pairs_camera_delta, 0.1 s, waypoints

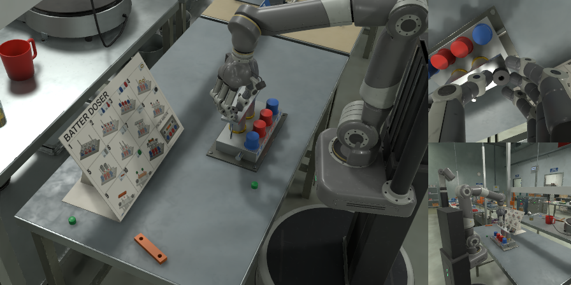R 58 -105 1594, -10 74 66, -83 31 -47, 26, tips 0 -23 176, 30 17 176, 0 27 179, -30 15 176. Base. Camera 2017, 3 -72 -69

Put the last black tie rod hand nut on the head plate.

position x=+0 y=+6 z=+6 grip=-14 thumb thumb_x=+0 thumb_y=+6 thumb_z=-2 index index_x=+0 index_y=+1 index_z=+0 middle middle_x=+0 middle_y=-10 middle_z=-3 ring ring_x=+0 ring_y=+0 ring_z=+0 | base forward=+0 left=+0 turn_left=+0.0
